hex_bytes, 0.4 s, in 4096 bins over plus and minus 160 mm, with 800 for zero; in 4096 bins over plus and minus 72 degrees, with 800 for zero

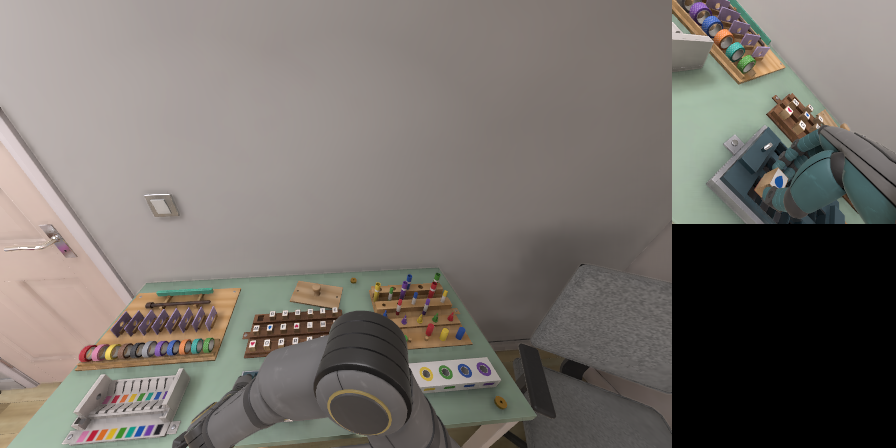R -214 656 229, 0 100 0, -7 0 100, 17, tips 13 24 104, 18 54 105, 3 54 105. Base. Camera 722, 0 53 85, 100 0 0

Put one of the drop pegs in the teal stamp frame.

7FC8038517FE7FE7B9F99800800800800800800800800800800800800
